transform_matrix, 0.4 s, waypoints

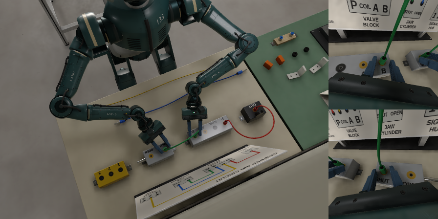R 535 -104 61, 74 29 -60, 35 -94 -2, 36. L 533 52 67, 76 -26 -60, -33 -95 0, 36. Base. Camera 817 -213 1267, -35 14 -93, 40 92 -1
right matrix: 0.570 0.348 0.744 0.535 0.197 -0.937 0.287 -0.104 0.798 -0.017 -0.603 0.061; gripper: 0.036
left matrix: 0.565 -0.327 0.758 0.533 -0.197 -0.945 -0.261 0.052 0.802 -0.002 -0.598 0.067; gripper: 0.036
base: 0.000 0.000 0.000

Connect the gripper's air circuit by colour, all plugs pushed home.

right matrix: 0.571 0.348 0.744 0.529 0.197 -0.937 0.287 -0.106 0.797 -0.017 -0.604 0.067
left matrix: 0.566 -0.327 0.757 0.526 -0.198 -0.945 -0.260 0.056 0.800 -0.003 -0.600 0.074
